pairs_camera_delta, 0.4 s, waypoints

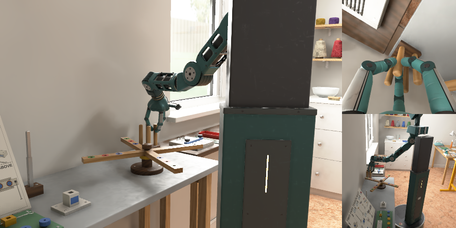R -71 67 1568, -13 95 30, -60 17 -78, 12, tips 0 -14 152, 12 7 152, -13 8 152. Base. Camera 412, 1 -99 -16

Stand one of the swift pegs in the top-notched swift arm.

position x=+2 y=-30 z=-8 rotation rx=+0.0 ry=-0.4 rz=-0.1 grip=-12 thumb thumb_x=+0 thumb_y=+16 thumb_z=-9 index index_x=-21 index_y=-12 index_z=-14 middle middle_x=+21 middle_y=-12 middle_z=-14 | base forward=+0 left=+0 turn_left=+0.0
